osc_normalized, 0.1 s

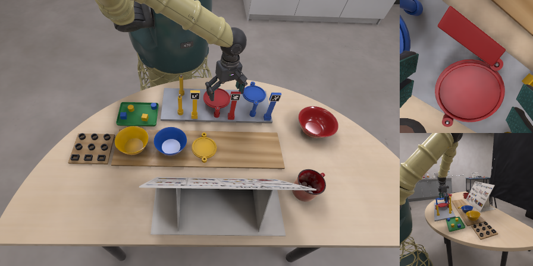R 527 43 107, 1 0 -100, -3 -100 0, 112. Camera 1148 -331 827, -53 24 -81, 36 93 4

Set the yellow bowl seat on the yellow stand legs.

[0.143, 0.035, 0.025, 0.000, 0.003, 0.041, -0.93]
